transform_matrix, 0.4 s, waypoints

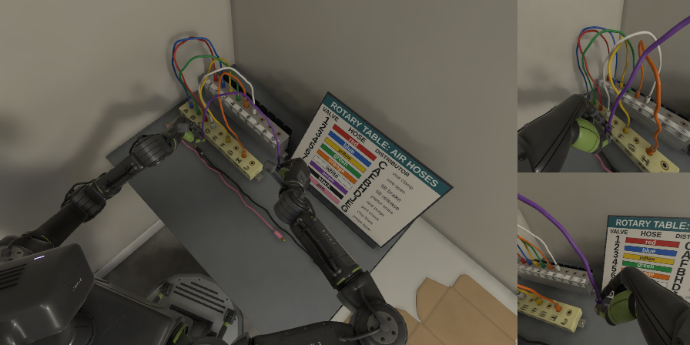R 554 -197 178, 27 54 -80, 90 -44 1, 2, tips 15 35 124, 16 58 126, 7 45 63, -10 43 55, -22 42 50. L 579 72 158, 37 -49 -79, -79 -62 1, 2, tips 15 -34 124, 16 -57 126, 6 -45 63, -10 -44 56, -22 -42 50. Base. Camera 149 -277 1034, 39 14 -91, 36 -93 1
right matrix: 0.343 0.900 0.270 0.554 0.718 -0.437 0.542 -0.197 0.606 0.008 -0.796 0.178; gripper: 0.002; thumb: 0.015 0.035 0.124; index: 0.016 0.058 0.126; middle: 0.007 0.045 0.063; ring: -0.010 0.043 0.055; little: -0.022 0.042 0.050
left matrix: 0.491 -0.787 0.372 0.579 -0.620 -0.617 -0.485 0.072 0.612 0.007 -0.791 0.158; gripper: 0.002; thumb: 0.015 -0.034 0.124; index: 0.016 -0.057 0.126; middle: 0.006 -0.045 0.063; ring: -0.010 -0.044 0.056; little: -0.022 -0.042 0.050
base: 0.000 0.000 0.000

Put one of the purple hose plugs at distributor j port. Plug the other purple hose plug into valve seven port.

right matrix: 0.341 0.900 0.273 0.551 0.721 -0.436 0.538 -0.191 0.603 0.013 -0.797 0.181; gripper: 0.000; thumb: 0.018 0.052 0.118; index: 0.019 0.039 0.118; ring: -0.010 0.043 0.056
left matrix: 0.490 -0.787 0.374 0.576 -0.617 -0.617 -0.489 0.078 0.616 0.009 -0.788 0.160; gripper: 0.000; thumb: 0.016 -0.052 0.117; index: 0.019 -0.040 0.119; ring: -0.010 -0.044 0.055; little: -0.022 -0.043 0.050
base: 0.011 -0.021 0.011
